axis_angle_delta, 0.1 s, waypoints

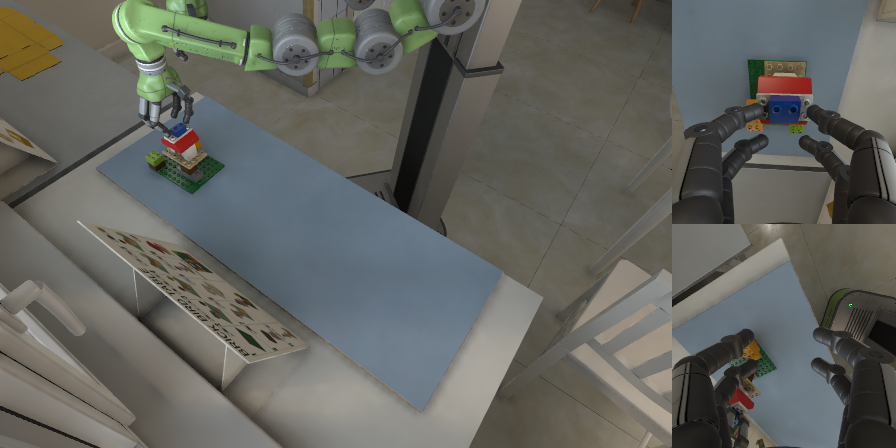R 596 -123 248, 0 0 -100, -98 -21 0, 59, tips 18 -38 146, 18 38 146, -18 38 146, -18 -38 146. L 685 88 196, 0 0 -100, 76 65 0, 43, tips 18 30 146, 18 -29 146, -18 -25 146, -18 25 145. Base. Camera 557 963 919, -20 -55 -81, -96 27 6

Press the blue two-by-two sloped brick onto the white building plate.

right position: 0.0 0.0 0.0; rotation: -0.63 0.05 0.78 0.3; gripper: 5.9; thumb: 0.0 0.0 0.0; index: 0.0 0.0 0.0; middle: 0.0 0.0 0.0; ring: 0.0 0.0 0.0
left position: 0.0 0.0 0.9; rotation: 0.68 0.43 0.60 0.5; gripper: 4.0; thumb: 0.0 -0.2 0.0; index: 0.0 0.0 0.0; middle: 0.0 -0.1 0.0; ring: 0.0 0.3 0.1
base: 0.0 0.0 0.0
